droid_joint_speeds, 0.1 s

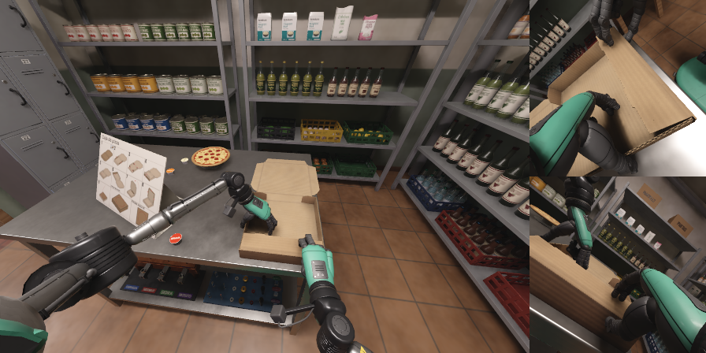R joints -2 38 -53 123 -55 -56 82, 396 -71 908, 63 6 -77, 77 6 63, 33, tips 15 23 124, 24 70 125, 6 72 124, -10 40 65, -21 39 59. L joints 49 28 -55 76 74 -74 -56, 492 90 875, 0 17 -99, -2 99 17, 86, tips 15 5 124, 24 -98 125, 6 -94 125, -10 -40 65, -21 -40 58. Torso joints 346. Base. Head 7 35. Camera 101 11 1418, 79 10 -61, 12 -99 0

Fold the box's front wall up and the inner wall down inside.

[0.00, 0.00, 0.00, 0.00, 0.00, 0.00, 0.00, 0.66, -0.005, -0.049, 0.009, 0.000, 0.023, 0.002, -0.002, 0.033, 0.015, 0.000, -0.001, 0.016, -0.005, 0.000, 0.016, 0.00, 0.00, 0.00, 0.00, 0.00, 0.00, 0.00, 0.12, 0.000, 0.000, 0.000, 0.000, 0.000, 0.000, 0.000, 0.000, 0.000, 0.000, 0.000, 0.000, 0.000, 0.000, 0.000, 0.000, 0.000, 0.000, 0.00, 0.00, 0.00]
